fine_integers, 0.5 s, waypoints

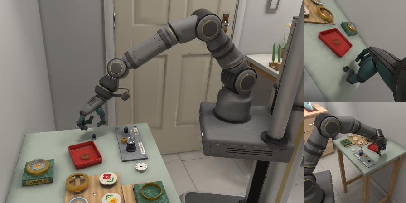R 559 229 860, -2 2 -100, 82 57 -1, 19, tips 13 18 91, 14 61 92, 5 37 62. Base. Camera 314 1001 1368, 6 -89 -45, -100 -8 4
55910,22921,86018,-14463,-27524,-171,1863,1343,1751,9065,1417,6066,9185,520,3683,6199,0,0,0

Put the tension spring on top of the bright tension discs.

55956,22912,84213,-14521,-27534,-192,1904,1331,1751,9068,1421,6022,9177,522,3663,6151,-7,-4,-1
